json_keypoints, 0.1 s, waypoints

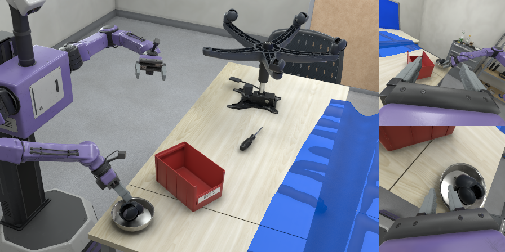R 606 -228 53, 62 12 -78, 60 -71 37, 30. L 498 194 316, 46 -88 -7, -88 -47 11, 94. Camera 1271 -1351 1203, -30 78 -55, 92 38 4
{"right": {"points": [531.9, -242.3, 146.6, 591.2, -210.4, 44.1, 621.4, -246.2, 62.8]}, "left": {"points": [442.6, 300.2, 324.3, 448.2, 167.4, 322.2, 548.1, 220.9, 309.3]}}

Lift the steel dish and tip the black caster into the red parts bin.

{"right": {"points": [543.6, -245.5, 120.8, 603.2, -213.6, 18.5, 633.3, -249.5, 37.3]}, "left": {"points": [441.9, 300.2, 324.7, 447.4, 167.5, 322.8, 547.4, 220.8, 309.9]}}
